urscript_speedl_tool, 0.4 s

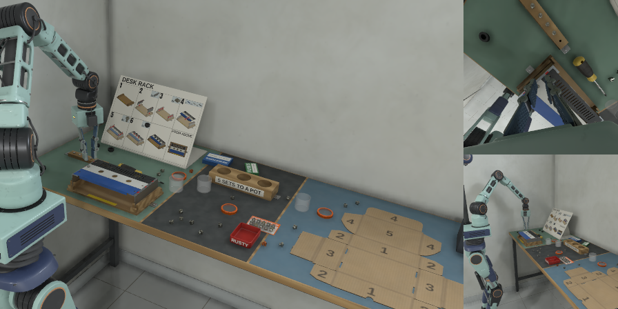R -442 853 1596, 1 100 -1, 81 0 59, 20. Base. Camera 962, 4 45 89, 100 -9 0

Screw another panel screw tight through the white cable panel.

speedl(in_tool([0.045, 0.036, 0.000, 0.00, 0.00, -1.71]), a=5)
rq_move(218)
set_base([0.000, 0.000, 0.000])
